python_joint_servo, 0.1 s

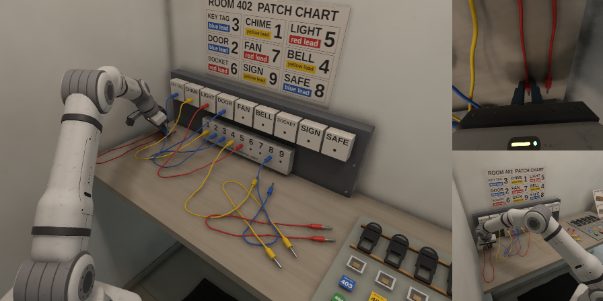R joints -16 42 74 -25 48 61, 764 127 16, 37 -22 -90, 51 86 0, 12. Torso joints 361. Camera -184 -403 608, 81 23 -53, 29 -96 2
arm.servo_j([-0.275, 0.740, 1.298, -0.431, 0.833, 1.065])
arm.gripper.move(0.012)
torso.move(0.361)

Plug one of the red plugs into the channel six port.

arm.servo_j([-0.281, 0.721, 1.304, -0.428, 0.847, 1.065])
arm.gripper.move(0.000)
